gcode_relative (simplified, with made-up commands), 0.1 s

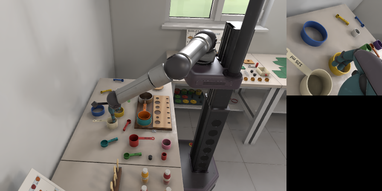R 551 140 86, -1 -1 -100, 26 -97 0, 77, tips 15 1 124, 24 92 125, 6 92 125, -10 41 66, -21 39 60. Base. Camera 348 966 845, 2 -81 -59, -100 -4 2

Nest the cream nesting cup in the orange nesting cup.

G91 G1 X0.2 Y0.7 Z-1.0 A0.0 B0.0 C0.0 S76.2
